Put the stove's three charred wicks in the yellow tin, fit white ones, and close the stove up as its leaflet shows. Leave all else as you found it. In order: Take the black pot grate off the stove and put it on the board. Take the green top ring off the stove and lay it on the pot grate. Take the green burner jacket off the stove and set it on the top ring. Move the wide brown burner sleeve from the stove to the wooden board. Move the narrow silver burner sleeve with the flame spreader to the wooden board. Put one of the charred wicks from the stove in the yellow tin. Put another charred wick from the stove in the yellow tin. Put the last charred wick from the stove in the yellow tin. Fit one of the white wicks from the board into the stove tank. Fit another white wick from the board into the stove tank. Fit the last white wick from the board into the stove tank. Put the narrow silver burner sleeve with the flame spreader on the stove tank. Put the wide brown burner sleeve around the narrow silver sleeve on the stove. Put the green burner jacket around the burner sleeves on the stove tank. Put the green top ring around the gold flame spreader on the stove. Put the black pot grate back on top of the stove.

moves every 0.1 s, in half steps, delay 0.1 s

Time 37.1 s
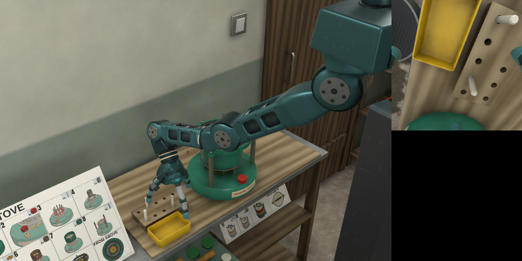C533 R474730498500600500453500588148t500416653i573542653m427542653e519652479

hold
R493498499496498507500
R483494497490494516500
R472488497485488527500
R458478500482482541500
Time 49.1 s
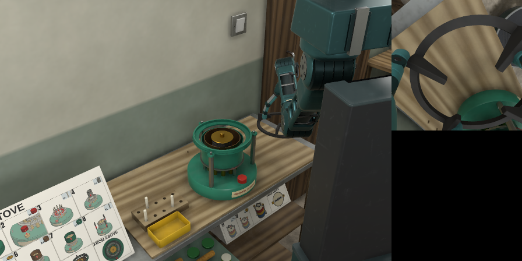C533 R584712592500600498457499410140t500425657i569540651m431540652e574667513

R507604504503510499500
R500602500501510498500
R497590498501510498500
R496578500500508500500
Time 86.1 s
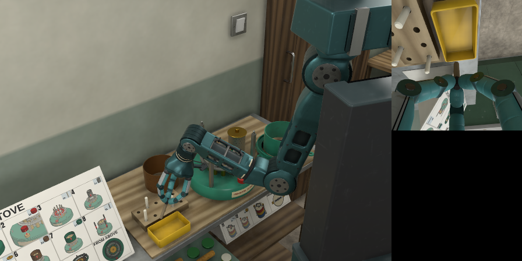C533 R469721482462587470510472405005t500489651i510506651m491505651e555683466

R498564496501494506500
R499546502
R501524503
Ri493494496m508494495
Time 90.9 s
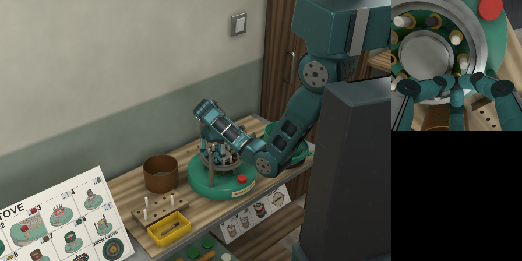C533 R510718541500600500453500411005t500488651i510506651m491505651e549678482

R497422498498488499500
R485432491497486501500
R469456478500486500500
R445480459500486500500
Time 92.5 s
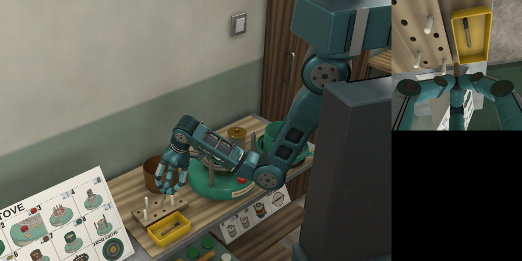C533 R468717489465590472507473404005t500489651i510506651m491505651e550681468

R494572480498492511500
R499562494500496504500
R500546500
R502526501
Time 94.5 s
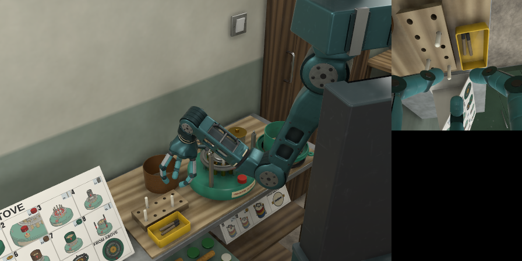C533 R478709502472594479499478402040t500472652i524514652m475514652e548680472

R568456577513510475500
R572460577515510476500
R575464576515512476500
R579470574515514476500
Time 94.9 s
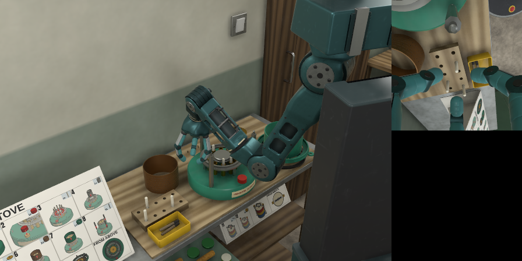C533 R494698521488599491488490401042t500471652i525515652m475514652e544678480

R580474572515516479500
R585484571511522486500
R588496568504530493500
R583514560501534498500
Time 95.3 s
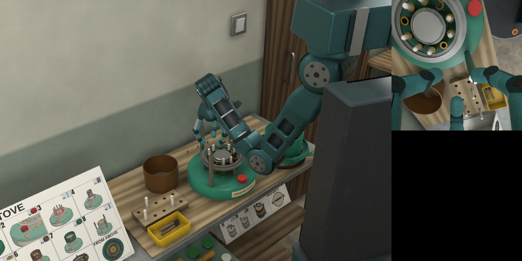C533 R510694534499600500475500403042t500471652i525515652m475514652e545677484

R575532553501536498500
R559554541501538498500
R543568529501538498500
R526576516501536498500
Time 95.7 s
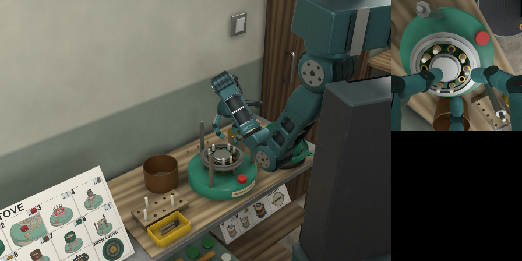C533 R527702546500600500447500415042t500471652i525515652m475514652e553678486

R512570507501530498500
R503542502503518499500
hold
R500502500
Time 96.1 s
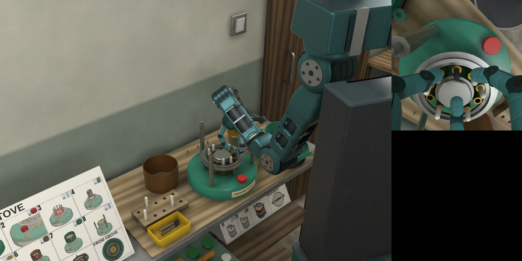C533 R530714548501600500433500426042t500471652i525515652m475514652e554679485

hold
R500502500t500502500i498499500m502499500
R498512499497500501500t500508500i493496500m507496500
R498524499t500512500i490494500m510494500
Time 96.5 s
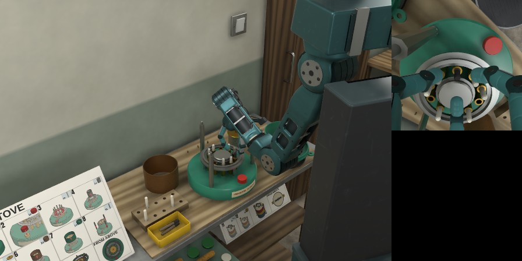C533 R530714548500600500433501426040t500472652i525514652m476514652e554679485

R498528499499500502500t500512500i490494500m511494500
R500522500t500512500i490494500m511494500
R500514500t500502499i497499499m503498498
R500506500t500505498i493496497m507496496
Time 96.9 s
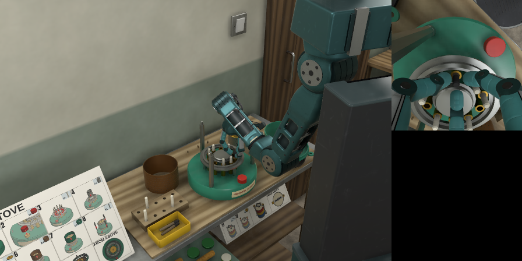C533 R529719548500600499433499426016t500485652i515509652m486508653e555680484

R500504500t500502500i497498500m503499500
Rt500502500i498499500m502499500
R500502500t500504499i495497498m505497498
R500500500t500507496i491495494m510494494
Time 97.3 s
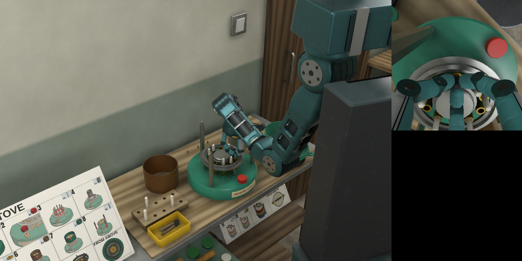C533 R529720548500600500433499426008t500488652i511506652m490506652e555680484

R500484500500498500500
R500460500500492500500t500507497i491495495
R500432500500482500500
R498414496500474500500
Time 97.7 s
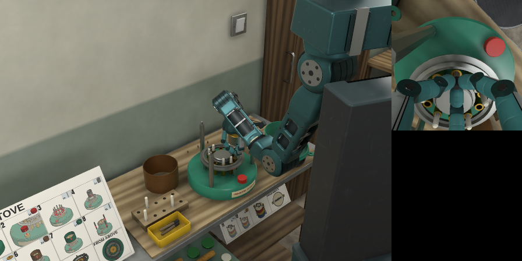C533 R529716548500600499435499424005t500489651i510506651m491505651e555680484

R493418484500470500500
R487436468500470500500
R472460443500470500500
R458480420498468499500
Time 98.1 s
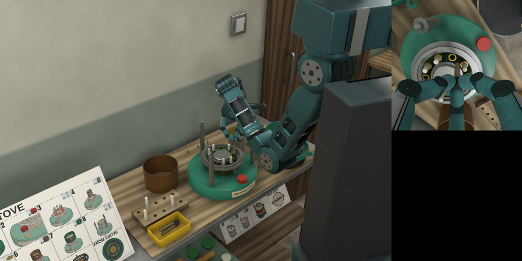C533 R527699543499600500454500411005t500489652i510506651m491505651e553679484

R450498409498466499500
R447510407499466502500
R443520409495470509500
R441524412488476516500
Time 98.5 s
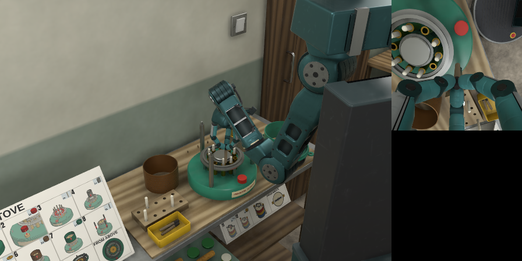C533 R516699524499600500478500403005t500489652i510506651m491505651e555682474

R439526416485482521500
R437528419485486521500
R433528422485488521500
R429530424484490523500
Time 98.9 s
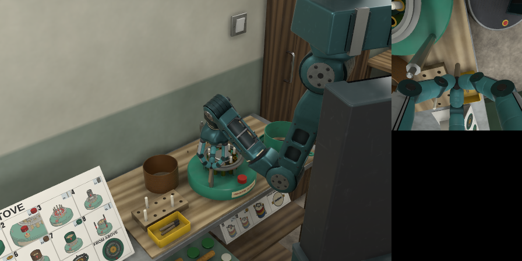C533 R505703508488599491490490401005t500489652i510506651m491505651e557683470

R426532426485490524500
R426534429485490524500
R424540432485490524500
R424544437486490522500
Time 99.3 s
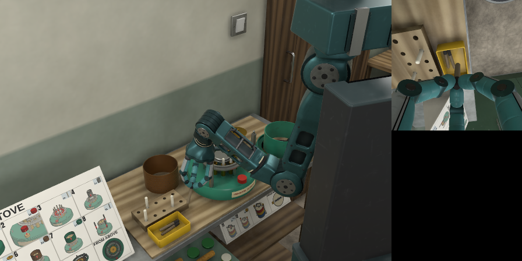C533 R487711489472594478503478403005t500489652i510506651m491505651e559683466

R430550446489492522500t500507496i492496496
R438556455491492518500
R461564472494494513500
R481568489499496509500
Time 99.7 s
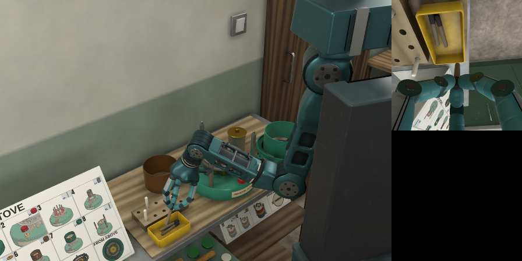C533 R474720479463588470512472405005t500489651i510506651m491505651e559683465

R496560500
R501544503
R502524501
hold
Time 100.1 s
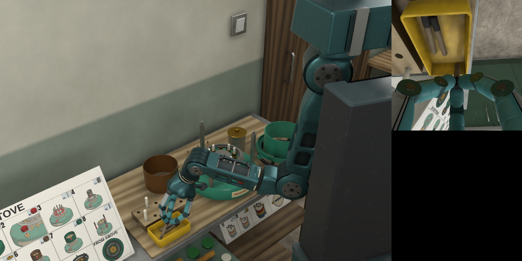C533 R472733477461586469515472405005t500489651i510506651m491505651e561684464

hold
hold
Rt500503498i496498498m505497497
R499502502t500499500i499500500m501500500
Ri501500500m499500500
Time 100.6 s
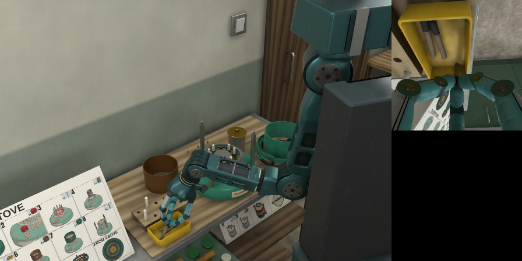C533 R471734477460586469514473405006t500488651i510506651m491505651e561684464

R501500503t500499500i502501500m498501500
R500492512506498494500t500498500i502501500m498501500
R500482523513496487500t500497500i503501500m498501500
R496480533519494481500t500491500i508505500m492505500
